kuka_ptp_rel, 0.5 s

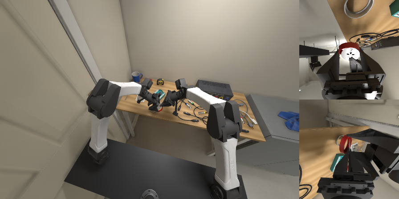R joints 27 44 72 36 52 35, 459 39 908, 5 71 -70, -4 70 71, 0. L joints 18 30 97 29 41 -64, 457 64 884, 2 -80 -61, 100 -2 5, 61. Camera 28 19 1501, 61 15 -78, 24 -97 0

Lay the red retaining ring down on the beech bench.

R: PTP_REL {A1 0.84, A2 0.55, A3 0.37, A4 -1.42, A5 0.20, A6 0.97}
L: PTP_REL {A1 0.00, A2 0.00, A3 0.01, A4 0.02, A5 0.06, A6 0.00}
L: GRIP(56.7)
